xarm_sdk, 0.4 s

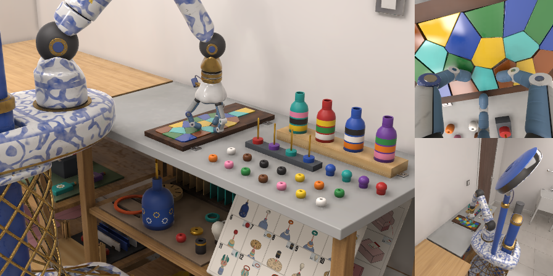R 415 -219 21, 2 6 -100, 76 -65 -2, 49, tips 0 -33 134, 28 16 134, -28 16 133. Base. Camera -849 -1551 708, 64 68 -36, 73 -69 0
arm.set_servo_cartesian([415.3, -218.9, 21.5, -178.7, -3.3, 49.1])
arm.set_gripper_position(291)
arm.move_thumb(0.0, -32.8, 134.3)
arm.move_index(28.0, 16.0, 133.7)
arm.move_middle(-27.9, 15.6, 133.5)
base.move(0.0, 0.0, 0.0)

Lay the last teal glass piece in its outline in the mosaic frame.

arm.set_servo_cartesian([414.5, -218.2, 37.1, -178.6, -3.2, 49.1])
arm.set_gripper_position(303)
arm.move_thumb(0.0, -32.7, 133.8)
arm.move_index(28.5, 16.6, 134.2)
arm.move_middle(-28.9, 16.6, 134.5)
